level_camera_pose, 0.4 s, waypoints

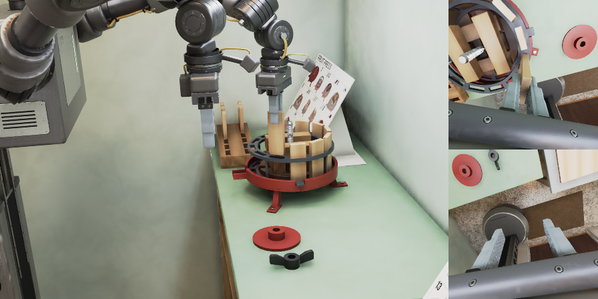R -48 346 1048, 0 100 0, 0 0 -100, 60. L 105 438 1430, 0 100 0, -43 0 -90, 11. Base. Camera 676, -2 34 94, 100 6 0
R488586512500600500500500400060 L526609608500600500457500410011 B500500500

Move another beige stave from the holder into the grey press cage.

R488587512500600500500500400060 L526618608500600500457500410000
